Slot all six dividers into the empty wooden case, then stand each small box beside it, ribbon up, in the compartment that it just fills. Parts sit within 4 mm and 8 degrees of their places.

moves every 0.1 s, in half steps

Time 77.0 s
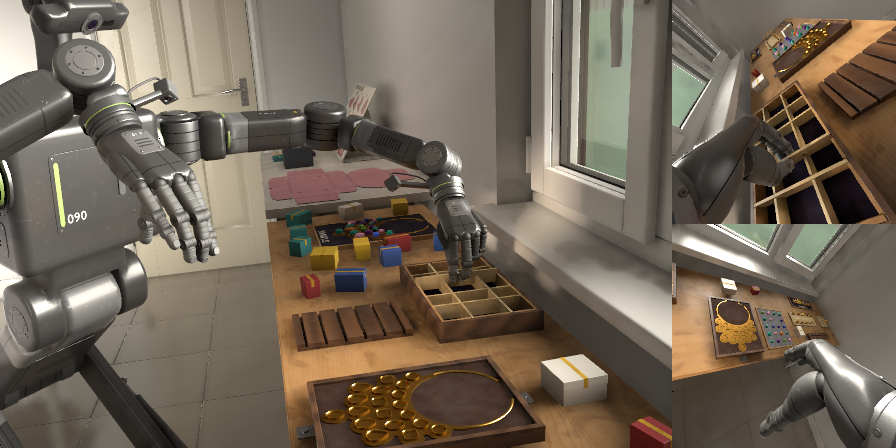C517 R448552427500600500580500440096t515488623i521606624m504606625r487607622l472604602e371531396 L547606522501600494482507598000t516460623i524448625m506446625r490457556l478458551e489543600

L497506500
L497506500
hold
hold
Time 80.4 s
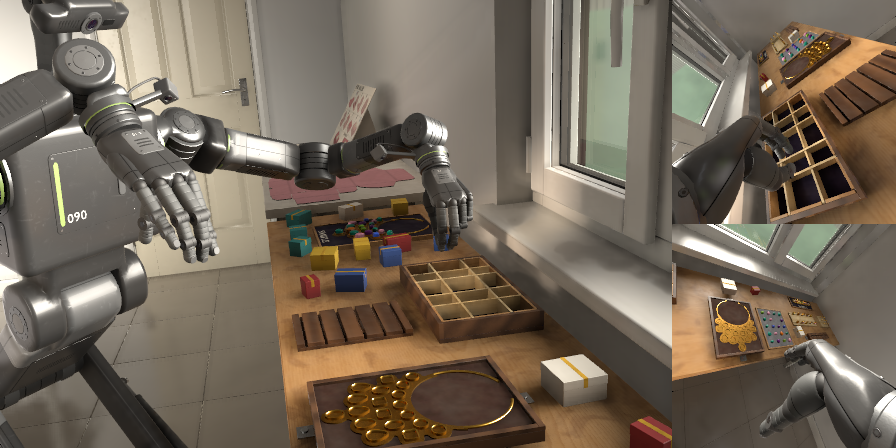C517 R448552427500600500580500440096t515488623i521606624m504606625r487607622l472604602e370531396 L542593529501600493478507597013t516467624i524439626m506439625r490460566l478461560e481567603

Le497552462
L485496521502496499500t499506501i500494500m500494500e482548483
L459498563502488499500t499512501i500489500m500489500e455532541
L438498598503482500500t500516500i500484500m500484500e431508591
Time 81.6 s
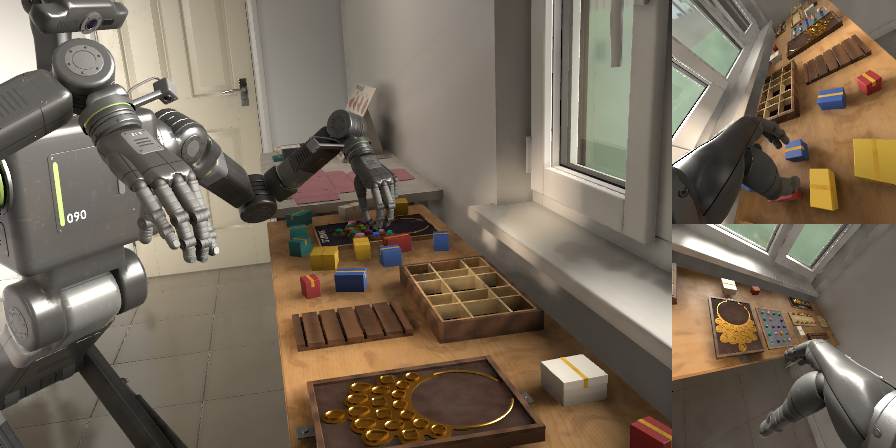C517 R448552428500600500580500440096t515488623i521606624m504606625r487607622l472604602e370531396 L511593582503600496449505586051t515486625i524421626m506420625r490460566l478461560e439588624

L424498619502480503500e410518512
L425500618502480503500e403494524
L427498616502482503500e398474533
L427498619501480502500e402472525
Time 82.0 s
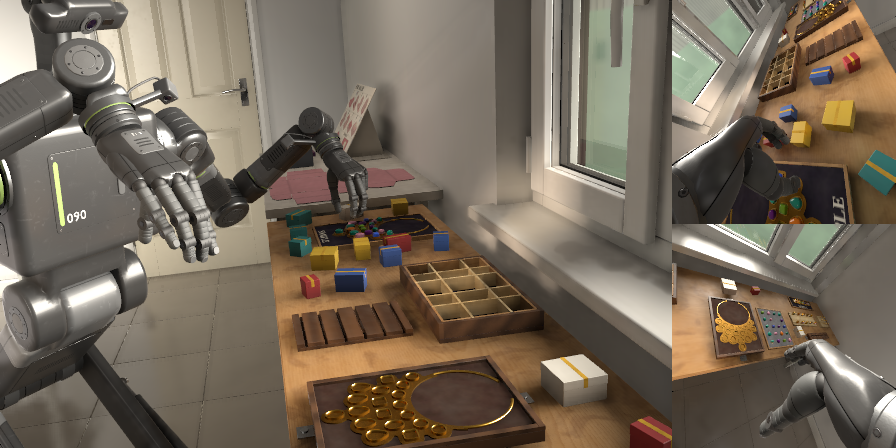C517 R448552428500600500580500440096t515488623i521606624m504606625r487607622l472604602e370531396 L496593606502600498437503577051t515486625i524421626m506420625r490460566l478461560e419588629

L428498618501480502500e405468520
L427498619501480502500e417470512
L428498618502480503500
L428500618502480503500
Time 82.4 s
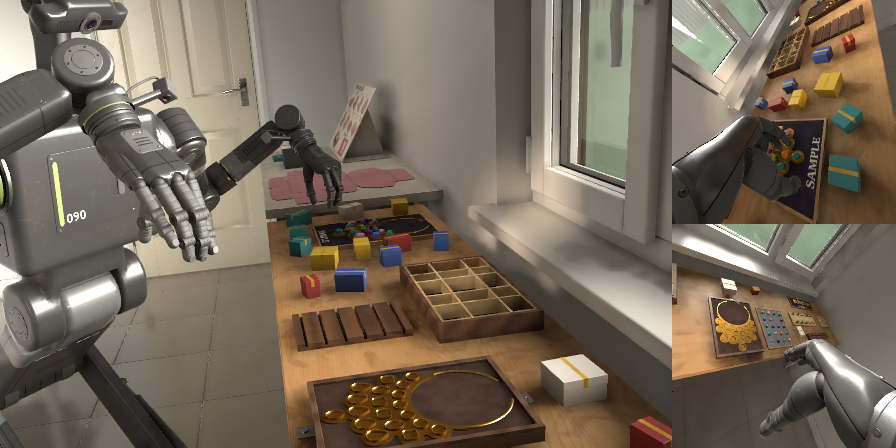C517 R448552428500600500580500440096t515488623i521606624m504606625r487607622l472604602e371531396 L481593631501600498426502567051t515486625i524421626m506420625r490460566l478461560e402583631

L430502614501480502500
L433504607501482502500
L442512590501484502500
L455520571502488503500
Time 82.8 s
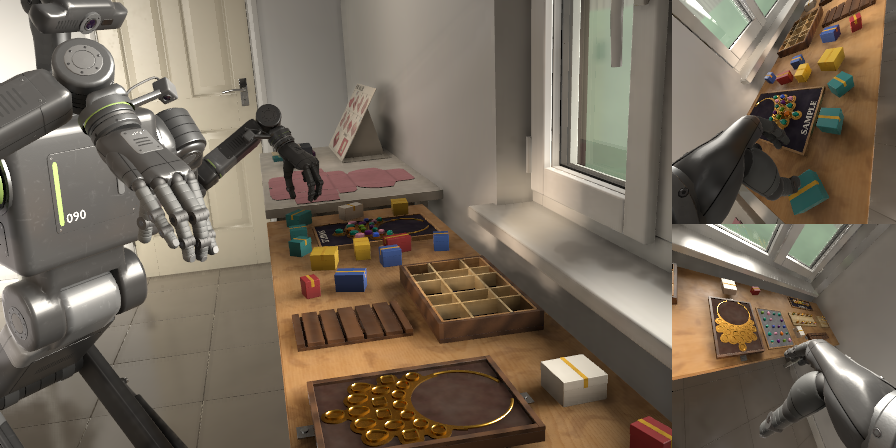C517 R448552428500600500580500440096t515488623i521606624m504606625r487607622l472604602e371531396 L469594652501600499419501558051t515486625i524421626m506420625r490460566l478461560e394580631

L473524545503492500500
L486524525503496500500
L496518508
L499512498
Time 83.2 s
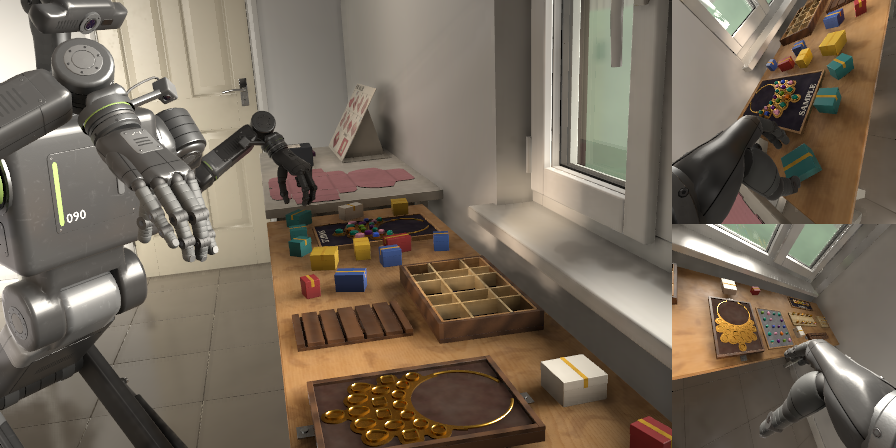C517 R448552428500600500580500440096t515488623i521606624m504606625r487607622l472604602e371531396 L464599661500600500416500554051t515486625i524421626m506420625r490460566l478461560e392580630

hold
hold
L500498497
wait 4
L502498496
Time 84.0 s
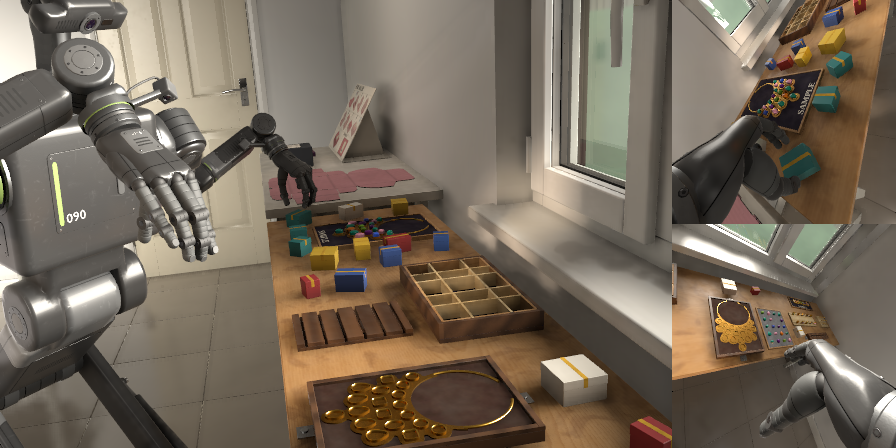C517 R448552428500600500580500440096t515488623i521606624m504606625r487607622l472604602e371531396 L464600661500600500416500554051t515486625i524421626m506420625r490460566l478461560e392580630

hold
hold
hold
L503506498
L505514496
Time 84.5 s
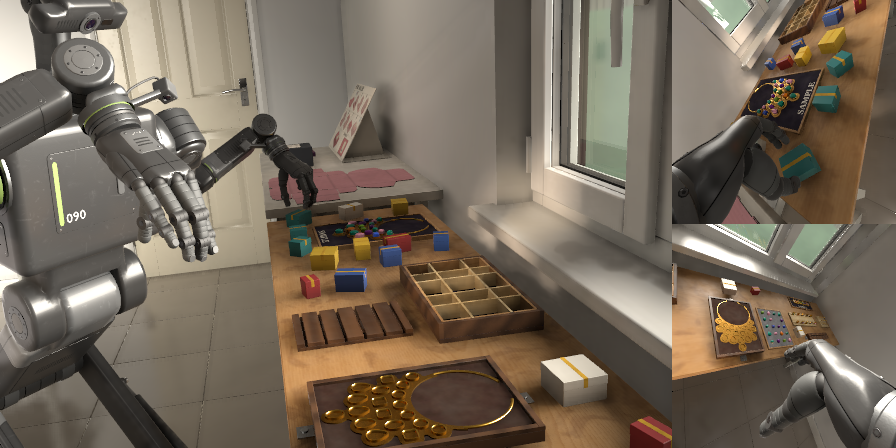C517 R448552428500600500580500440096t515488623i521606624m504606625r487607622l472604602e371531396 L464601660500600500416500554051t515486625i524421626m506420625r490460566l478461560e392581630

L505524496
L502528496t500496500i500503500m500503500
L500524497t500494500i500505500m500505500
L499516498t500494500i500505500m500505500
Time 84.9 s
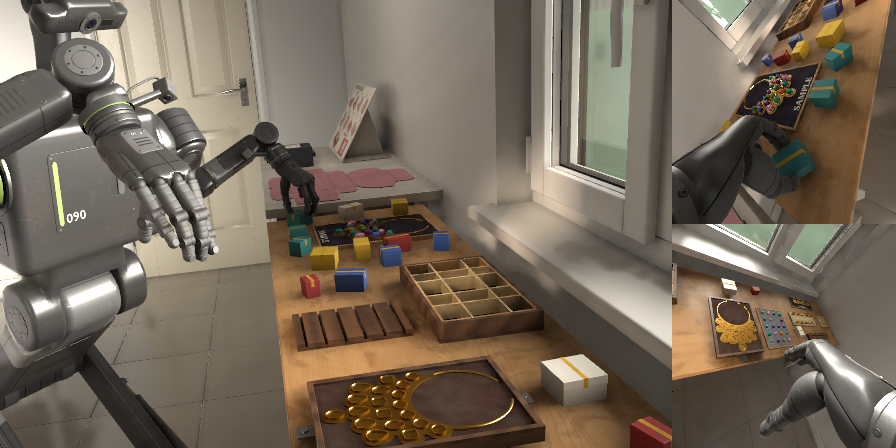C517 R448552428500600500580500440096t515488623i521606624m504606625r487607622l472604602e371531396 L465607660500600500416500554044t515483625i524424626m506423625r490460566l478461560e392583628

Lt500495500i500505500m500505500
Lt500498500i500502500m500501500
Lt501494499i500504499m500503499r500500498l501500498
Lt501491498m500503499r500500497
Ll501499497
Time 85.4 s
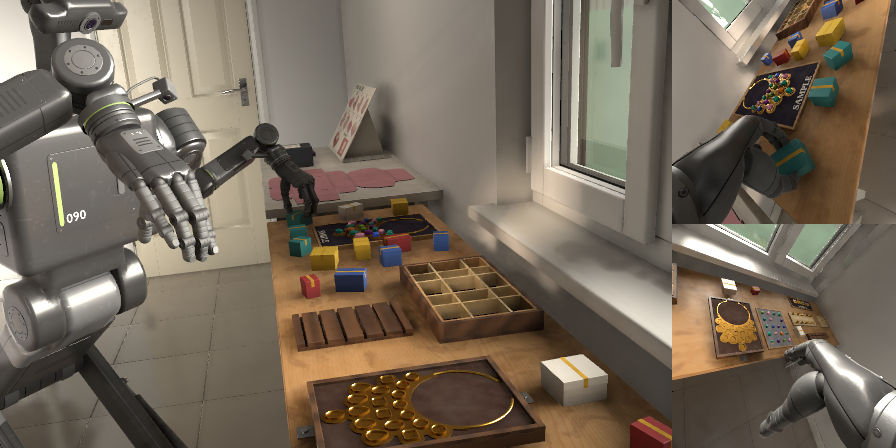C517 R448552428500600500580500440096t515488623i521606624m504606625r487607622l472604602e371531396 L464607660500600500416500554042t515481624i524425625m506424625r490460564l479461558e392583628

L500488497t501491498i499506499m500505499r500500497l501499497
L500466497t501491499r500500497
L509438486500502500500l500500498
L522412466500506500500r500500497l500500498
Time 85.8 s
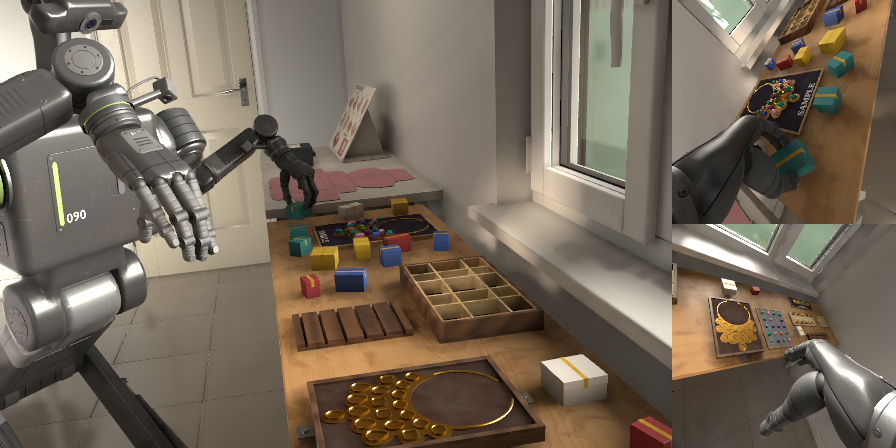C517 R448552428500600500580500440096t515488623i521606624m504606625r487607622l472604602e371531396 L466599659500600500416500555042t515481624i524425625m506425625r490460561l479460555e393581630

L543422433500514500500
L565454402500520500500i500505500m500504499r500499497l500499498
L579486382500524500500
L583496374500524500500
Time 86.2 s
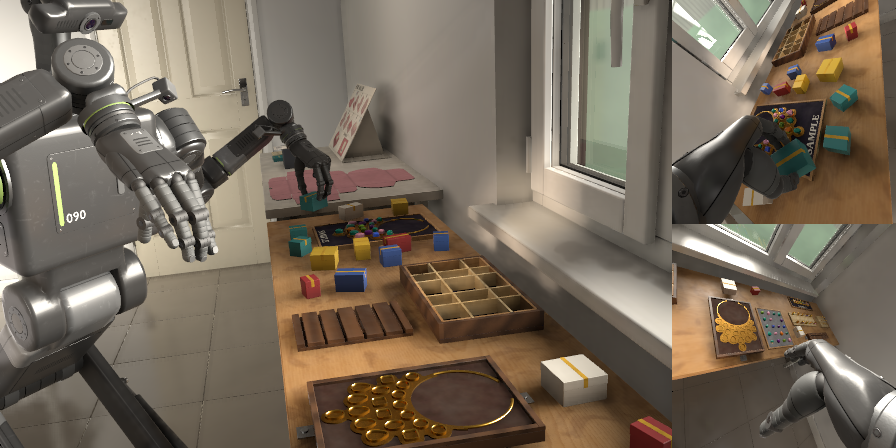C517 R448552428500600500580500440096t515488623i521606624m504606625r487607622l472604602e371531396 L479591639500600500425500566042t515481624i524425626m507425625r490459558l478459553e400579633

L583498374500526500500t500491499r500499498l500499498
L581498375500526500500
L583498374499524498500
L583498374499524498500r500498499
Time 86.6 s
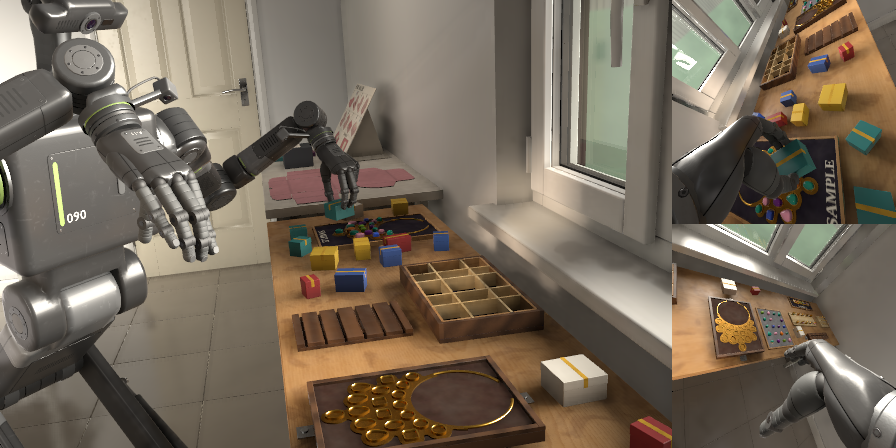C517 R448552428500600500580500440096t515488623i521606624m504606625r487607622l472604602e371531396 L493591617500600501436499577042t515482624i524425626m507425625r490458556l478458551e414580634

L583498374499526498500
L583496374499526498500
L583496374499524498500
L585498372499524498500
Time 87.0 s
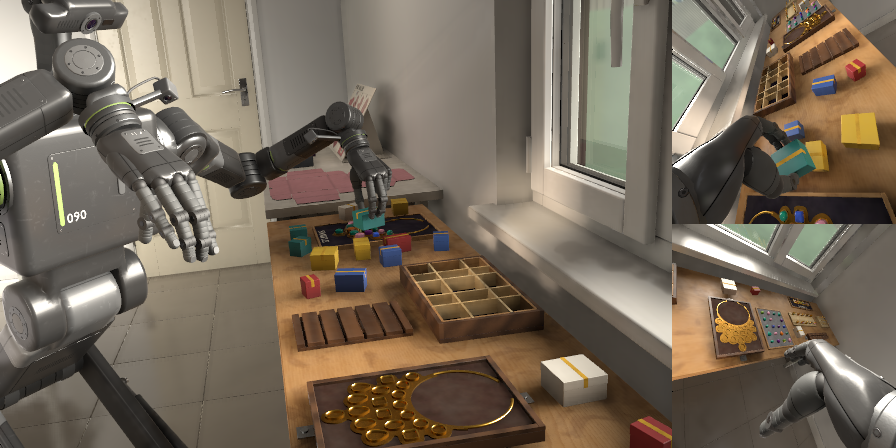C517 R448552428500600500580500440096t515488623i521606624m504606625r487607622l472604602e370531396 L512591588499600501453499588042t515482624i524425626m507425625r490457555l478458551e435574635

L584498375499524498500
L584498375499526498500e617404483
L579496382499524498500e609382476
L570498393499522498500e603358464
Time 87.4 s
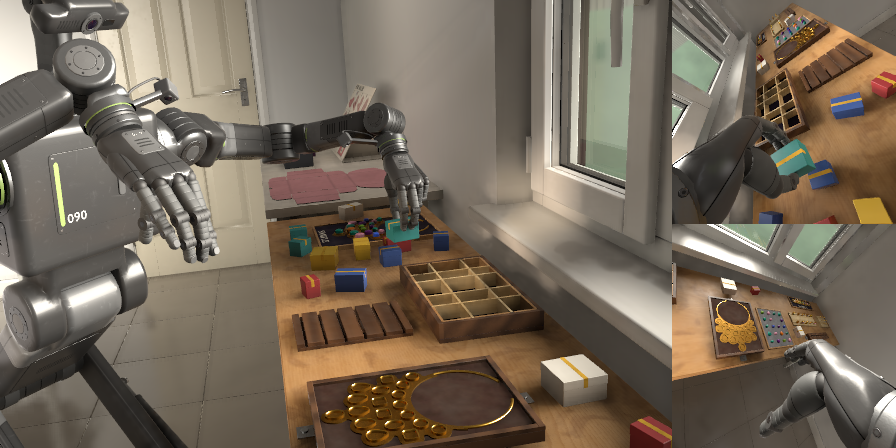C517 R448552428500600500580500440096t515488623i521606624m504606625r487607622l472604602e370532396 L528591563499600501470499595042t515482624i524425626m507425625r490457555l478458551e459555631

L565494407498518497500e595336444
L568498407499518498500e596338411
L570500403498518497500t502490499i499505499
L560510410498516497500
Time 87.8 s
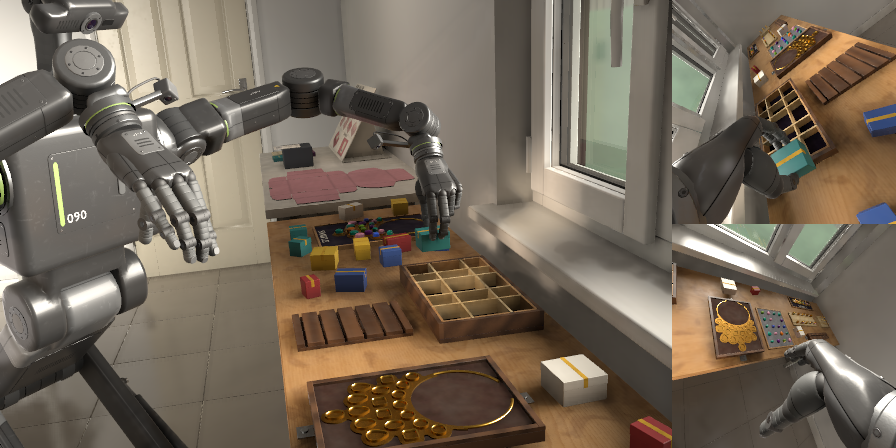C517 R448552427500600500580500440096t515488623i521606624m504606625r487607622l472604602e370531396 L542592544499600501483499598042t515481625i524425626m507425625r490457555l478458551e478525614

L546514434498512497500
L524516465
L508516487
L500512500
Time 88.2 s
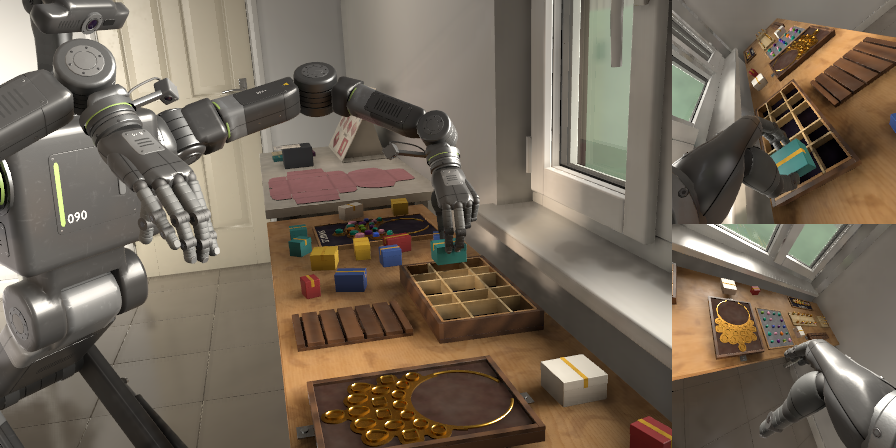C517 R448552428500600500580500440096t515488623i521606624m504606625r487607622l472604602e371531396 L546596537499600500486500599042t516481625i524425626m507425625r490457555l478458551e486523603

L498508501
L500504500
L499502498
L497500500
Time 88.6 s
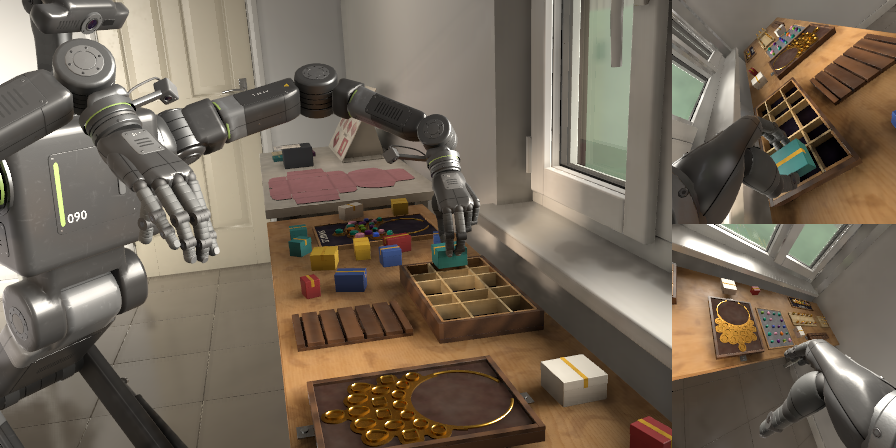C517 R448552427500600500580500440096t515488623i521606624m504606625r487607622l472604602e370531396 L546597537500600500486500599042t516481625i524425626m507425625r490457555l478458551e486524602

Lt500491498
hold
hold
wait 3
L497496502
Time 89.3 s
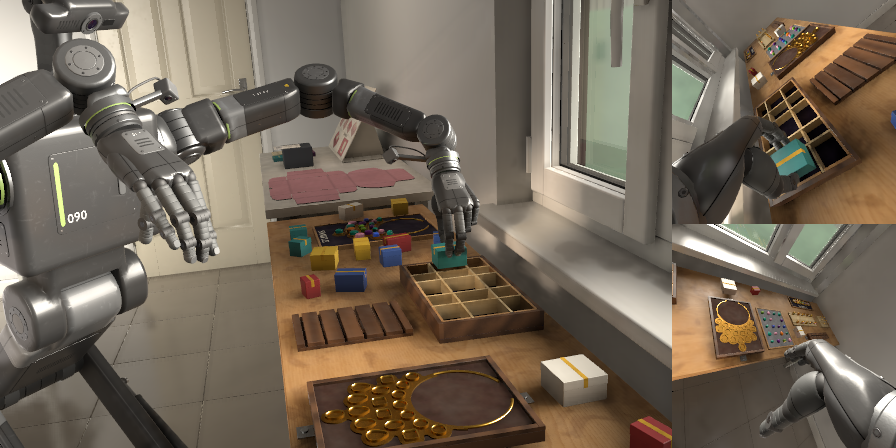C517 R448552427500600500580500440096t515488623i521606624m504606625r487607622l472604602e370531396 L546597537500600500486500599042t515481624i524425626m507425625r490457555l478458551e486524602

hold
L496496501
hold
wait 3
L497498502
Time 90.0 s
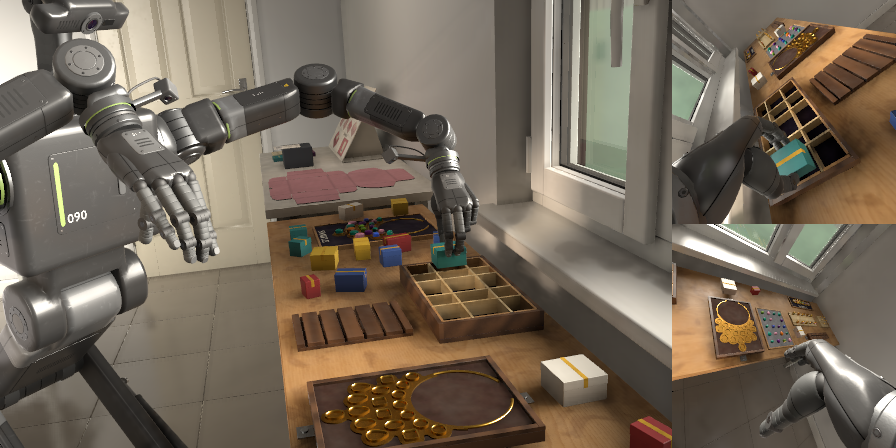C517 R448552428500600500580500440096t515488623i521606624m504606625r487607622l472604602e370531396 L546597537500600500486500599042t515481624i524425626m507425625r490457555l478458551e486524603

L495500504498500501500
L497504502
L497504500
L497504500
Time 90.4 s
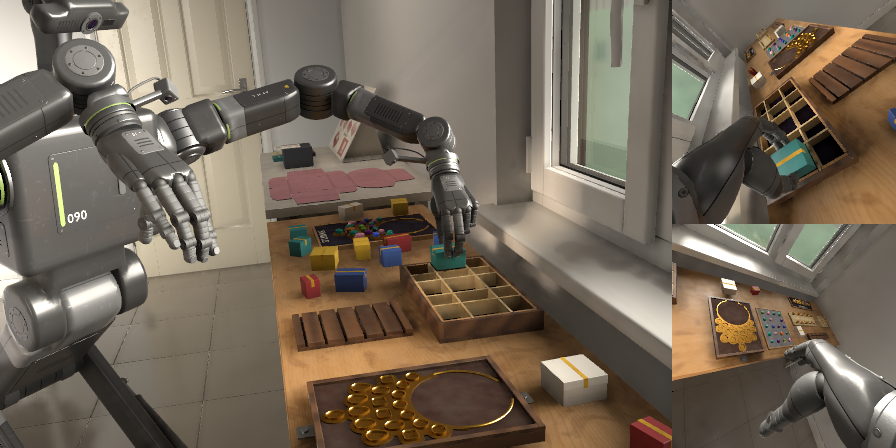C517 R448552428500600500580500440096t515488623i521606624m504606625r487607622l472604602e370531396 L546598538499600499486501599042t515481624i524425626m507425625r490457555l478458551e486524603

L497504500
L497508500
L497508500
L497510500
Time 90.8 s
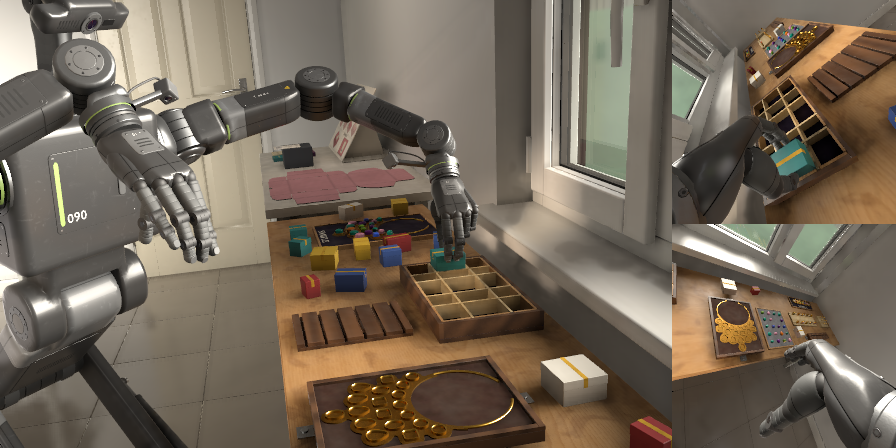C517 R448552428500600500580500440096t515488623i521606624m504606625r487607622l472604602e370531396 L546600538499600499486501599042t515481624i524425626m507425625r490457555l478458551e486525603

L497508500
L497508500
L497508500
L497510500
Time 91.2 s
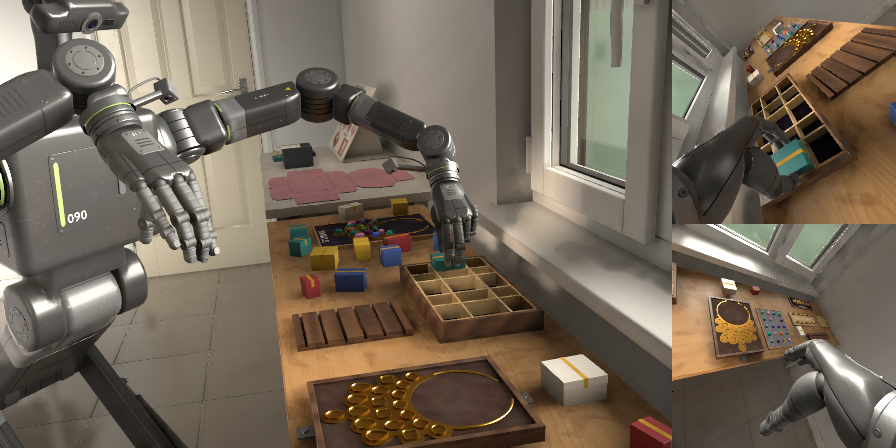C517 R448552428500600500580500440096t515488623i521606624m504606625r487607622l472604602e370531396 L546603538499600499486501599042t515481624i524425626m507425625r490457555l478458551e486526602

L497510500
hold
L497500500
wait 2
Lt500494499i500503499m500503499
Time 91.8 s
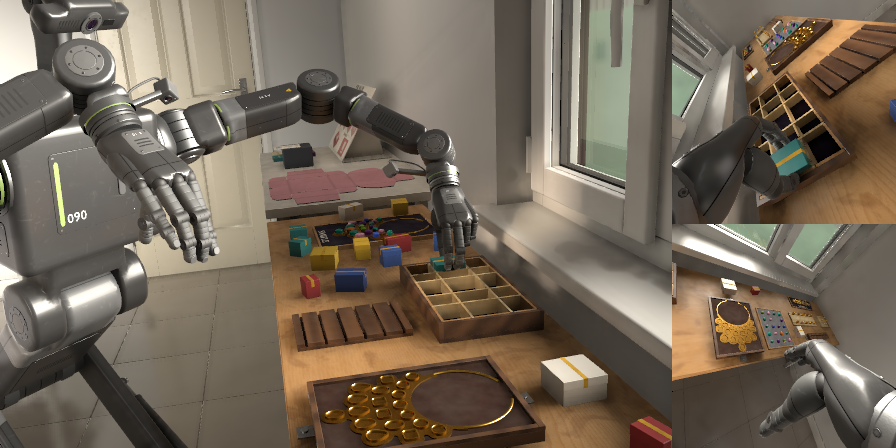C517 R448552428500600500580500440096t515488623i521606624m504606625r487607622l472604602e370531396 L546604538499600499486501599042t515482624i524425626m507425625r490457555l478458551e487527602

L498496501t500498500i500501500m500501500
Lt500501500i500499500m500499500
Lt500501500i500499500m500498500
L497492500t500502500i500498500m500498500
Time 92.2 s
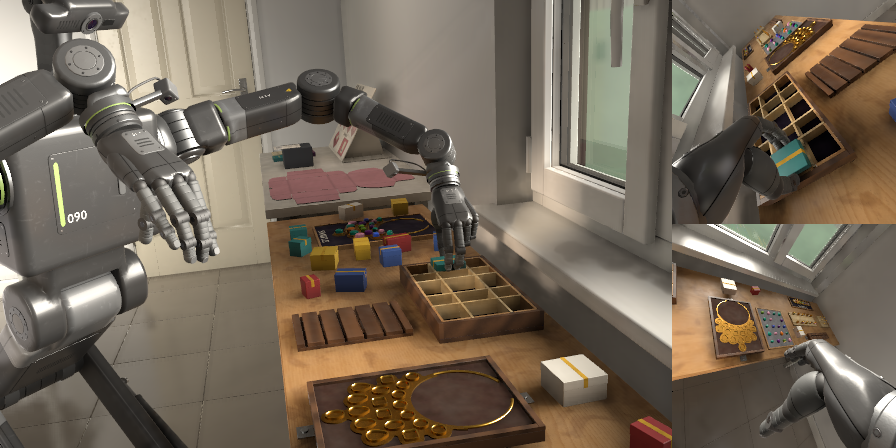C517 R448552427500600500580500440096t515488623i521606624m504606625r487607622l472604602e370531396 L546604538499600499486501599044t515483624i524424626m507424625r490457555l478458551e487527602

L497484500t500502500i500497500m500497500
L497462500t500503500i500497500
L494444509r500501502l500501501
L481442549499496498500r500502506l501502506
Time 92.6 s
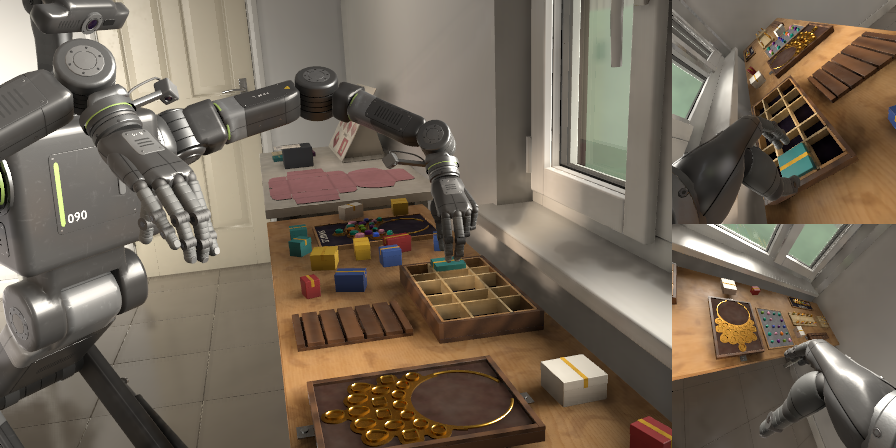C517 R448552427499600500580500440096t515488623i521606624m504606625r487607622l472604602e370531396 L546598538499600499486501599050t515486624i524421625m507421625r490457556l478459551e485525604

L464456592500490500500t500496500i500503500m500503500r500503510l501502509
L453476622500488500500t500494500i500505500m500505500
L449490630500488500500i500505500m500505500
L449500630501488502500t500496500i500502500m500502500e408640581
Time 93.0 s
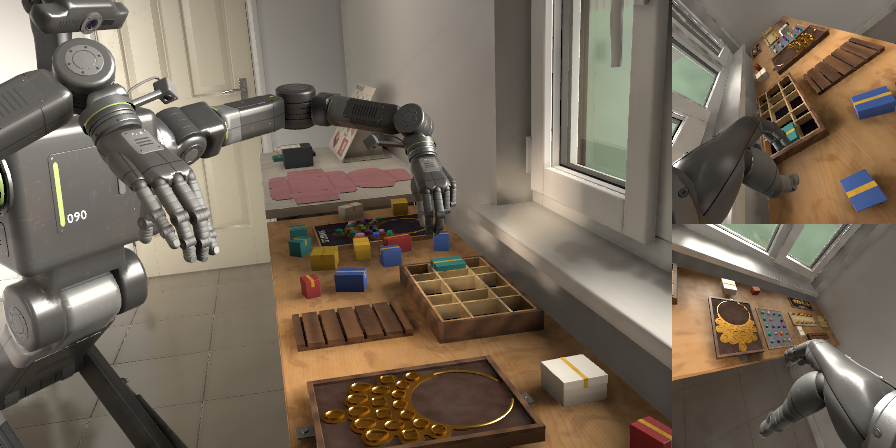C517 R448552428500600500580500440096t515488623i521606624m504606625r487607622l472604602e371531396 L538592560501600498479502598042t515481624i524425625m507425625r490460565l479461560e470537625

L451502631501486502500t500499500i500501500m500501500e411636554
L450500637504486502500t500498500i500502500m500502500
L448496638503486500500t500501500i500501500m500501500
L448496638503488500500t500501500
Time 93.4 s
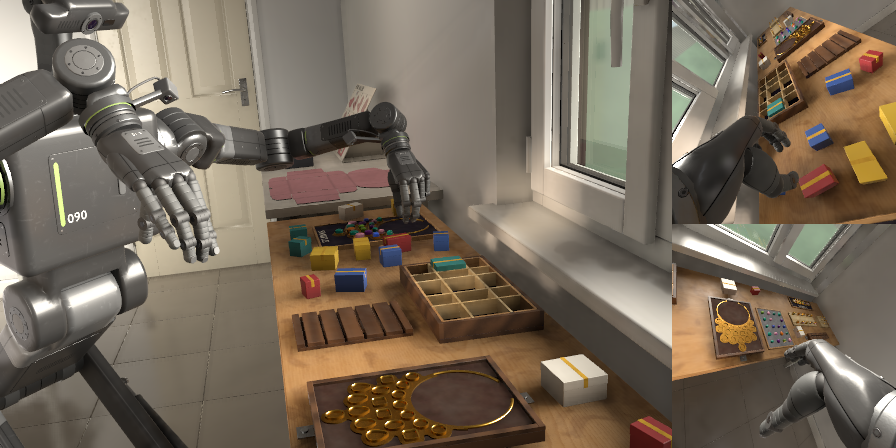C517 R448552427500600500580500440096t515488623i521606624m504606625r487607622l472604602e370532396 L528593587501600498470502595038t515480624i524427625m507427625r490460566l479461560e452561633

L449498640501488502500t500501500e436542515
L451498639502488503500e444522515
L450498637504488502500
L450496634503488500500
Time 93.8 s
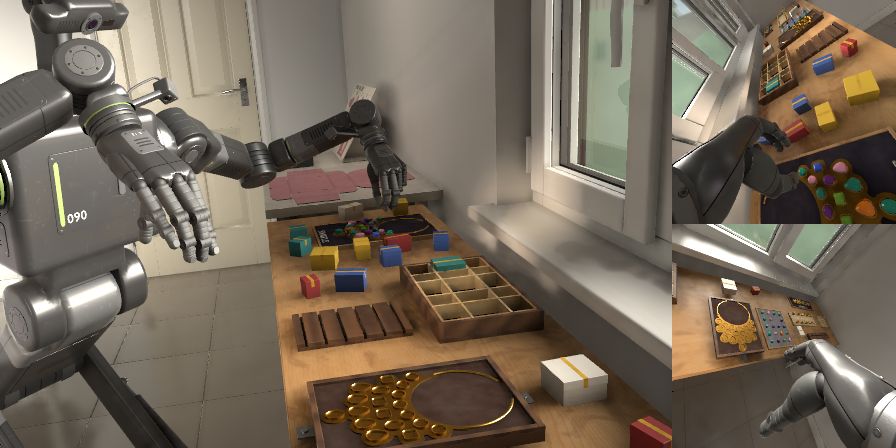C517 R448552428500600500580500440096t515488623i521606624m504606625r487607622l472604602e370532396 L519593615500600499461501592039t515481624i524427625m507427625r490460566l479461560e440569636

L450496637503486500500
L451496636503486500500
L451496636503488500500e481476514
L452498633501488502500
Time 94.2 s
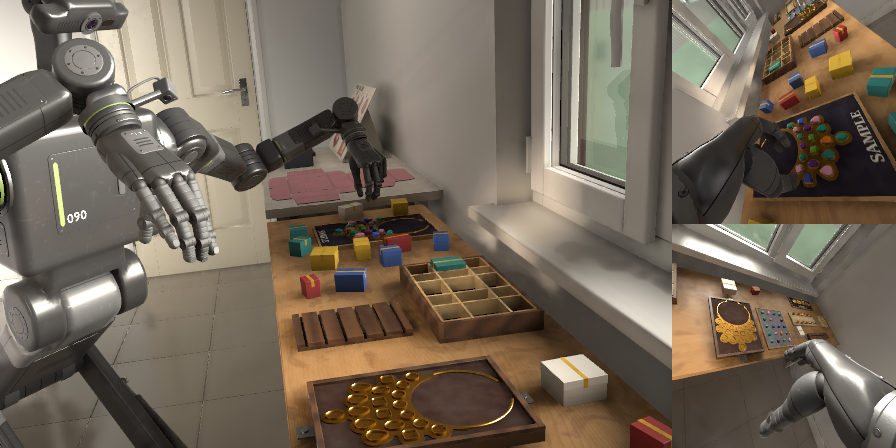C517 R448552428500600500580500440096t515488623i521606624m504606625r487607622l472604602e370532396 L509593642500600499452501588039t515481624i524427625m507427625r490460566l479461560e434568637

L454500629503488500500
L459508610503490500500
L469514585503494500500
L481520554503496500500
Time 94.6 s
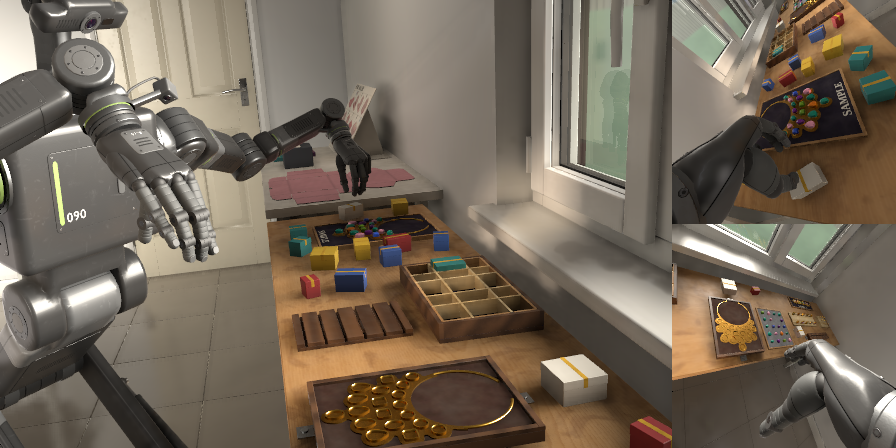C517 R448552428500600500580500440096t515488623i521606624m504606625r487607622l472604602e370531396 L501596665500600499446501584039t515481624i524427625m507427625r490460566l479461560e434562639

L490520530
L497516512
L500510503
hold
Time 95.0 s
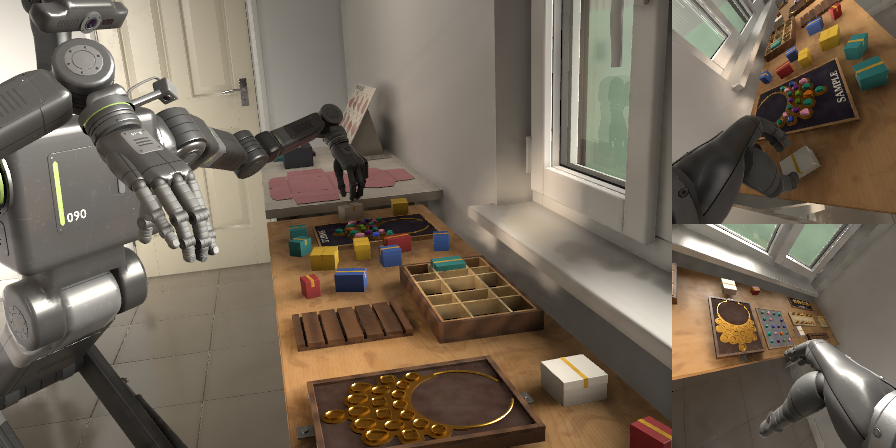C517 R448552428500600500580500440096t515488623i521606624m504606625r487607622l472604602e370531396 L499600669500600500445500584039t515481624i524427625m507427625r490460566l479461560e435562639

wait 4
L500498497
hold
hold
hold
L500506497500498500500
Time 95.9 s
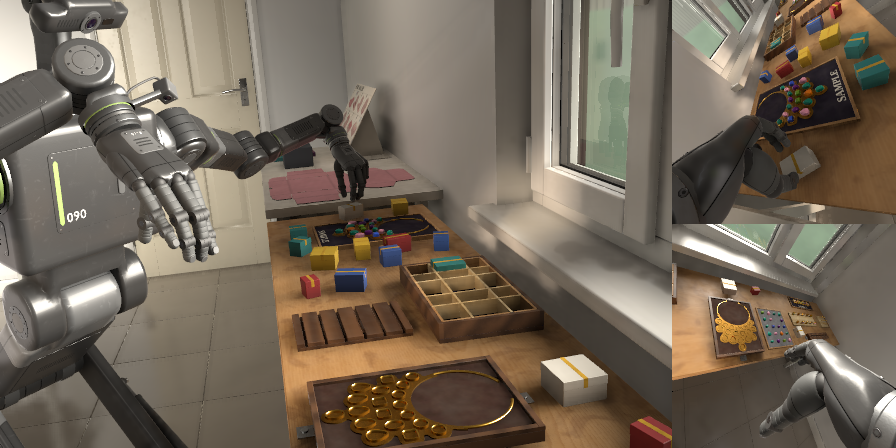C517 R448552428500600500580500440096t515488623i521606624m504606625r487607622l472604602e370531396 L500600669500600500445500584039t515481624i524427625m507427625r490460566l479461560e435562639

L503516498500496500500
L502526499
L500528497t500497500i500503500m500503500
L499524498t500495500i500505500m500505500
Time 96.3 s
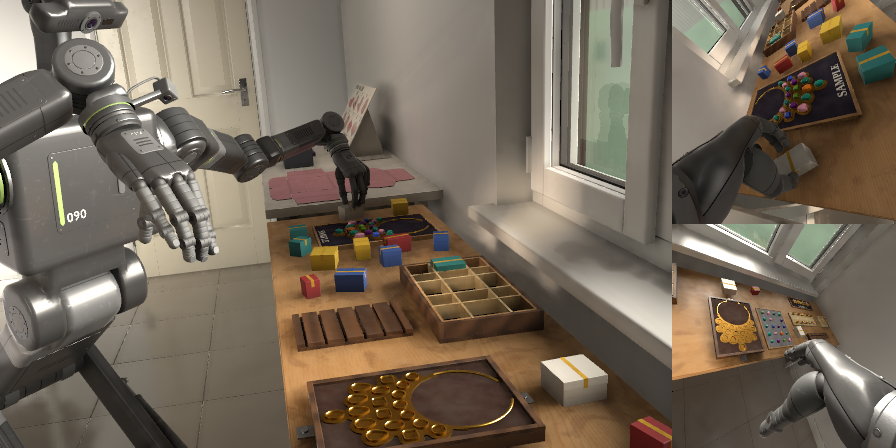C517 R448552428500600500580500440096t515488623i521606624m504606625r487607622l472604602e370531396 L500605669500600500444500583038t515480624i524427625m507427625r490460566l479461560e435564639

L499516498i500505500m500505500
L499506498t500496500i500505500m500505500
Lt500499500i500501500m500501500
Lt500494499i499502499m500502499r500500499l500500499
Lt501491498i499503499m499503499r500500497l500500497
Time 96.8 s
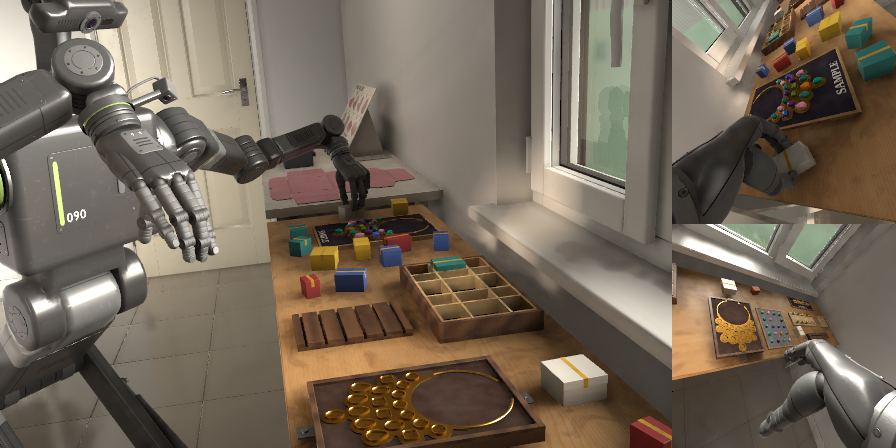C517 R448552428500600500580500440096t515488623i521606624m504606625r487607622l472604602e370531396 L500607669500600500444500583032t515478625i524431626m507431626r490460566l479461560e436565638

Ll501500497
L499488498t501491498i500505499m500505499r500500497
L499468498r500500497l501499498
L503440488500498500500l500500498
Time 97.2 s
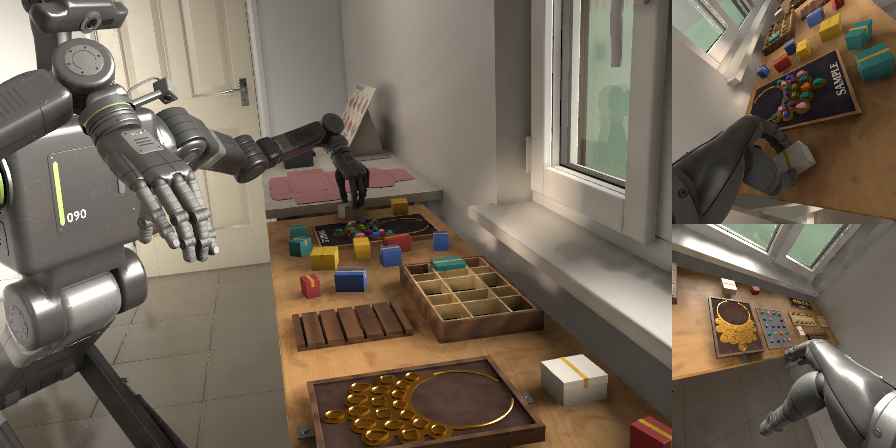C517 R448552428500600500580500440096t515488623i521606624m504606625r487607622l472604602e370531396 L500605669500600500444500583030t515476624i524431625m507431626r490460562l479460556e435564639

L510414470500496500500r500500497l500500498
L523420441500488500500r500500497l500500498e481502504
L538452404500480500500
L549484379500476500500r500499498l500499498
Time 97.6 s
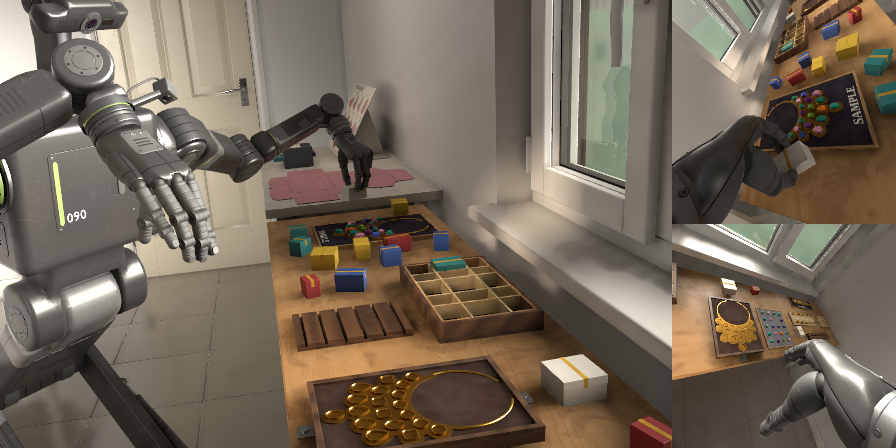C517 R448552428500600500580500440096t515488623i521606624m504606625r487607622l472604602e370532396 L504591658500600501437499578030t515476624i524431625m507431626r491460559l479460554e432565639

L554496368499474498500
L554498368499472498500
L553498366499472498500r499499499l500499498
L554498368499472498500e512510493
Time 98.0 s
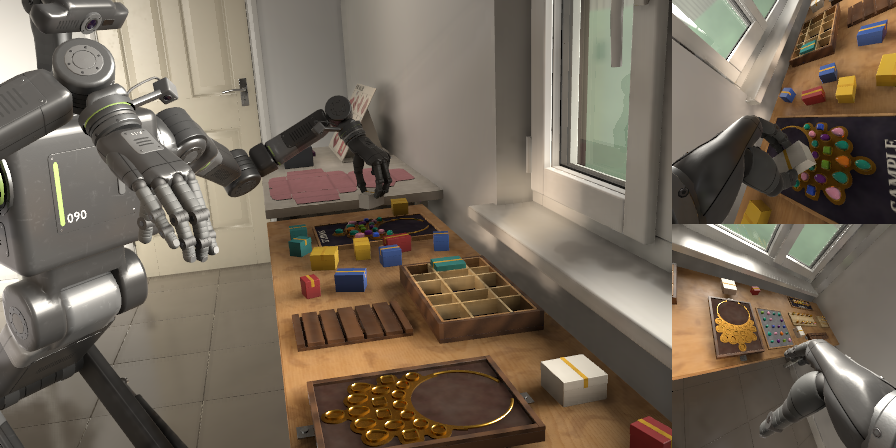C517 R448552428500600500580500440096t515488623i521606624m504606625r487607622l472604602e370531396 L515591631500600501424499565030t515476624i524431625m507431626r490459557l478459552e430573636

L554498368499472498500
L552498369499474498500r500499499
L554498368499474498500
L554498368499472498500
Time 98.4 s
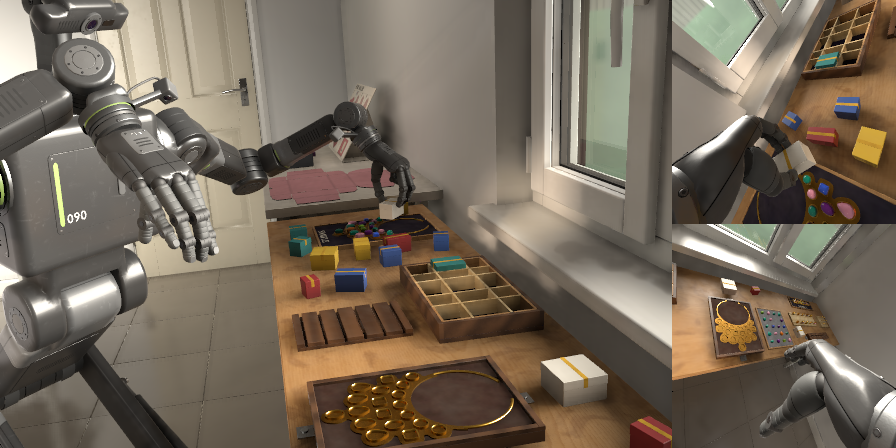C517 R448552428500600500580500440096t515488623i521606624m504606625r487607622l472604602e371532396 L526591605500600501413499549030t515476624i524431625m507431626r490458556l478458551e437571635

L554498368499472498500
L552498369499472498500e582436489
L554496368499472498500e594412482
L553496371499472498500e605386470
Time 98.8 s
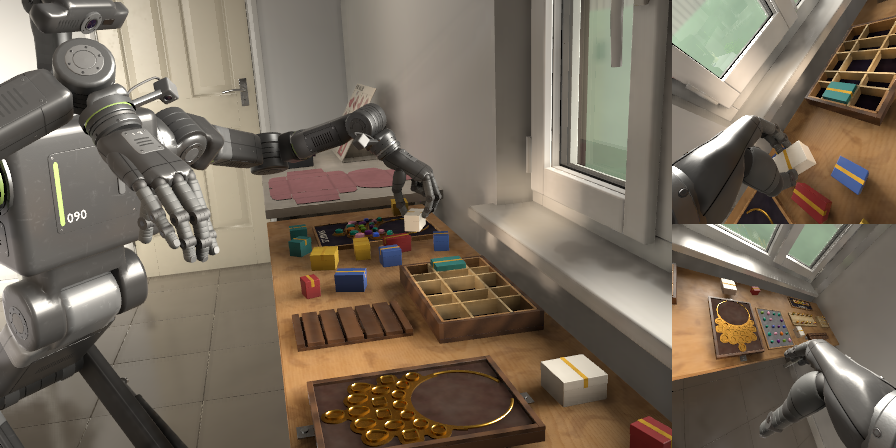C517 R448552428500600500580500440096t515488623i521606624m504606625r487607622l472604602e370531396 L537591578500600500405500532030t515476624i524431625m507431626r490458556l478458551e454559633

L551496375500474500500
L553496376500474500500
L552494379500474497500e607342389
L552496379500472497500e594378365
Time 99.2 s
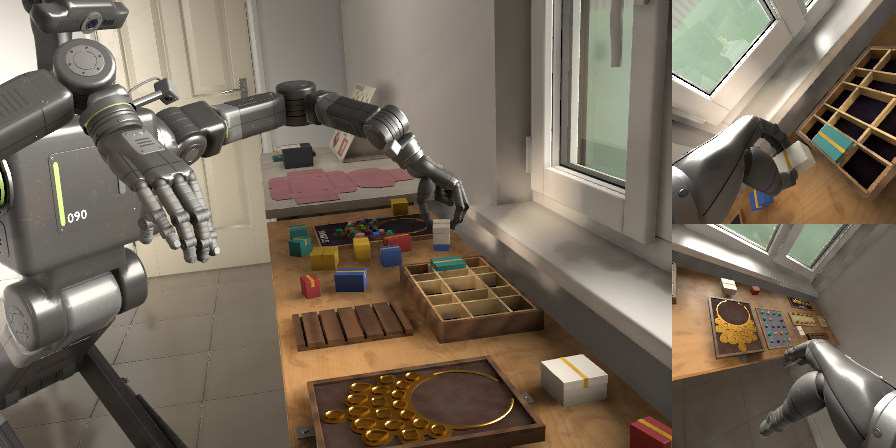C517 R448552428499600500580500440096t515488623i521606624m504606625r487607622l472604602e370531396 L546591555499600500401499516030t515476624i524431625m507431626r490458556l478458551e475527618

L553496371499472498500e586416347
L550496373499474498500
L548498380499476498500
L539502399499478498500
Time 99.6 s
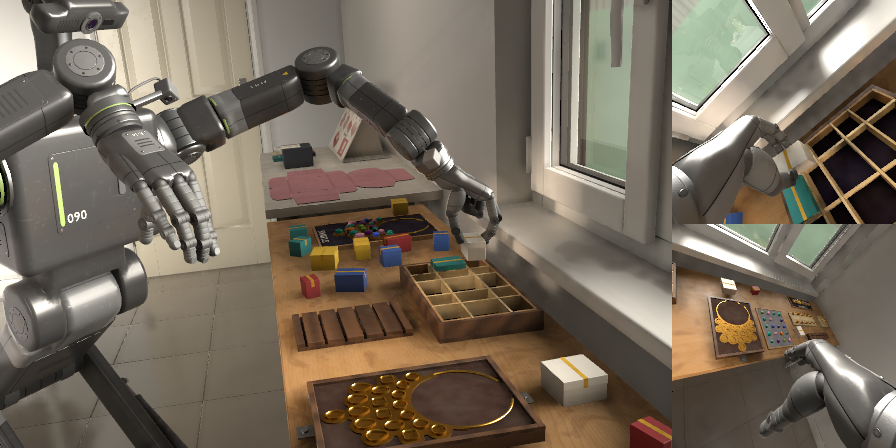C517 R448552427499600500580500440096t515488623i521606624m504606625r487607622l472604602e371531396 L558591527499600500400499495030t515476624i524431625m507431626r490458556l478458551e490515587

L530508420500484497500
L517514450500490497500
L508516477
L501514494
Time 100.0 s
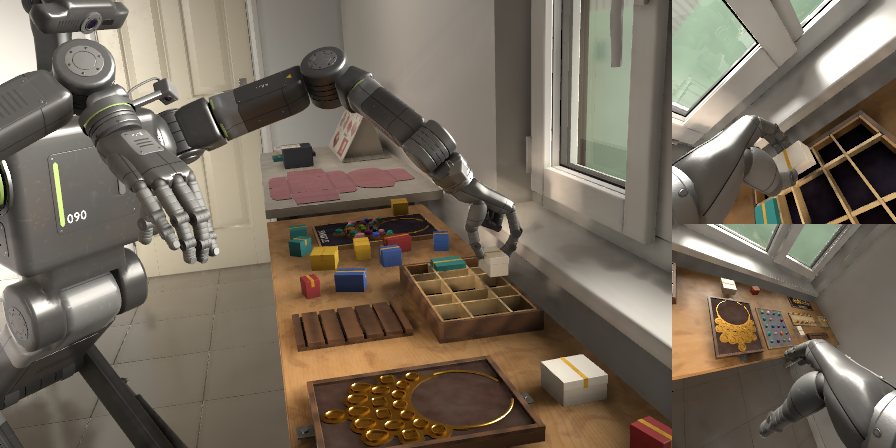C517 R448552427500600500580500440096t515488623i521606624m504606625r487607622l472604602e370531396 L562594515500600500401500487030t515476624i524431625m507431626r490458556l478458551e494516571

L498510501
L498508501
L498504501
L498500501
